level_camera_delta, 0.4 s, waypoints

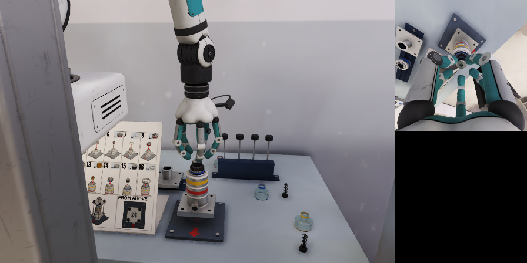R -4 310 710, 0 100 0, -44 0 -90, 36, tips 0 -26 147, 25 -8 147, 15 21 147, -16 21 147, -25 -8 147. Base. Camera 520, 0 34 94, 100 1 0

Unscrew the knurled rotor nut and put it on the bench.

R500523499500501500501t500500500i500499500m500500500r500499501l500500500 B500500500
